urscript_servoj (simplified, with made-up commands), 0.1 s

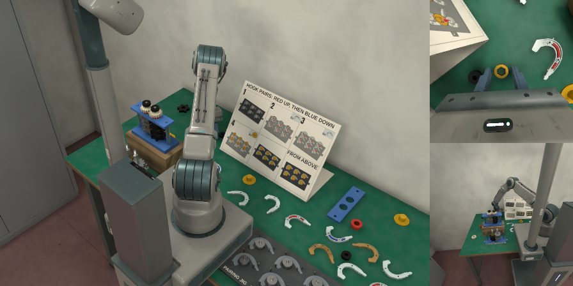R joints -36 58 9 84 -15 53 -8, 470 339 837, -13 -22 -97, -87 50 0, 43. Torso joints 588. Base. Camera -493 -590 1971, 55 52 -66, 68 -74 -1
servoj([-0.6263, 1.0192, 0.1498, 1.4737, -0.2644, 0.9188, -0.1377])
rq_move(155)
set_torso([0.588])
set_base([0.000, 0.000, 0.0000])

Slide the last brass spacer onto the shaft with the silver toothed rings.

servoj([-0.6265, 1.0199, 0.1498, 1.4726, -0.2644, 0.9193, -0.1376])
rq_move(247)
set_base([0.000, 0.000, 0.0001])
